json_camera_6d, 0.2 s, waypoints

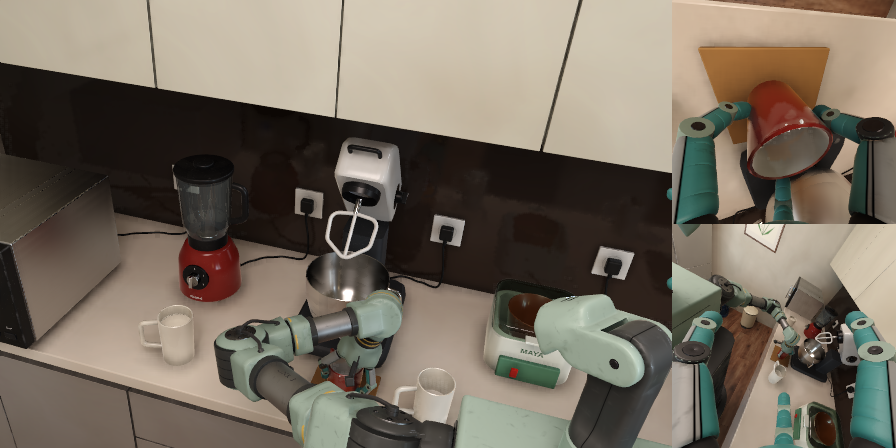R 469 41 805, -95 10 30, 23 -45 86, 142, tips 0 -82 147, 71 41 147, -71 41 147. L 20 327 1321, -29 65 70, -94 -4 -35, 74, tips 0 44 145, 43 -24 147, -36 -23 146. Camera 1031, 6 -85 -52
{"right": {"position": [0.469, 0.041, 0.805], "rotation": [-0.223, -0.888, -0.403, 0.230, -0.449, 0.863], "gripper": 0.142, "thumb": [0.000, -0.082, 0.147], "index": [0.071, 0.041, 0.147], "middle": [-0.071, 0.041, 0.147]}, "left": {"position": [0.020, 0.327, 1.321], "rotation": [0.200, 0.756, -0.624, -0.936, -0.041, -0.350], "gripper": 0.074, "thumb": [0.000, 0.044, 0.145], "index": [0.043, -0.024, 0.147], "middle": [-0.036, -0.023, 0.146]}}

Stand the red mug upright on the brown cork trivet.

{"right": {"position": [0.469, 0.041, 0.805], "rotation": [-0.222, -0.888, -0.403, 0.230, -0.450, 0.863], "gripper": 0.142, "thumb": [0.000, -0.082, 0.147], "index": [0.071, 0.041, 0.147], "middle": [-0.071, 0.041, 0.147]}, "left": {"position": [0.019, 0.327, 1.321], "rotation": [0.199, 0.752, -0.628, -0.935, -0.047, -0.352], "gripper": 0.089, "thumb": [0.000, 0.054, 0.146], "index": [0.051, -0.029, 0.147], "middle": [-0.048, -0.029, 0.146]}}
